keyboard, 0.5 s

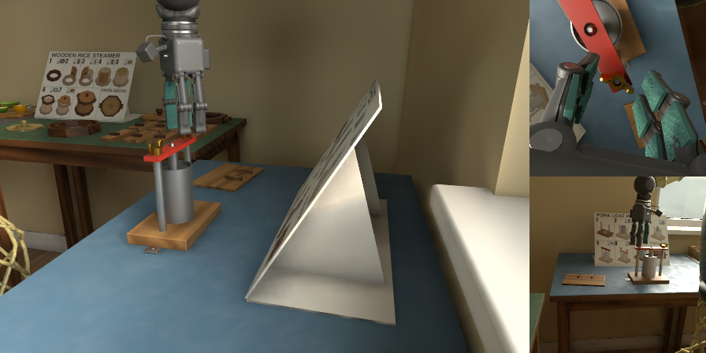R -147 141 741, 0 100 0, -55 0 84, 50. Base. Camera 329, 0 32 95, 100 0 0

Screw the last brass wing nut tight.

> q55
